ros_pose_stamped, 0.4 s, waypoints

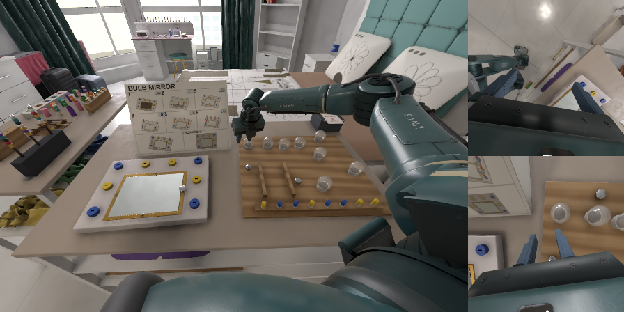R 609 -329 899, 36 -6 -93, -15 -99 0, 36. L 311 322 1086, 1 0 -100, 100 7 1, 110. Base. Head -26 42. Camera 104 -37 1331, 67 -33 -67, -44 -90 0
right_pose: {position: {x: 0.6092, y: -0.3292, z: 0.8995}, orientation: {x: 0.980, y: -0.075, z: 0.183, w: 0.015}}
right_gripper: {position: 0.0364}
left_pose: {position: {x: 0.3112, y: 0.3217, z: 1.0856}, orientation: {x: 0.681, y: 0.732, z: 0.001, w: 0.003}}
left_gripper: {position: 0.1100}
base: {forward: 0.0000, left: 0.0000, turn_left: 0.000}
head: {pan: -0.456, tilt: 0.733}

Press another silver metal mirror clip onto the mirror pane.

right_pose: {position: {x: 0.6531, y: -0.4885, z: 0.8846}, orientation: {x: 0.954, y: -0.196, z: 0.224, w: 0.033}}
left_pose: {position: {x: 0.3113, y: 0.3218, z: 1.0856}, orientation: {x: 0.681, y: 0.732, z: 0.001, w: 0.004}}
